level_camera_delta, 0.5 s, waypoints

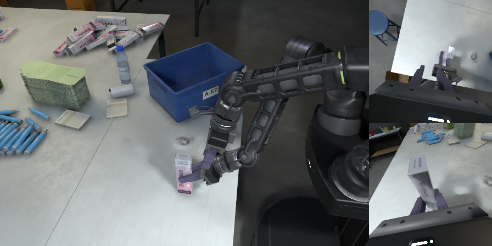R -32 876 699, -80 57 17, 20 0 98, 27. L 43 681 604, -24 97 5, 19 -1 98, 38. Camera 1714, -2 67 75, 100 3 0

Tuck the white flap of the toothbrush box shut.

R500420500500500500494 L580480400497500485567
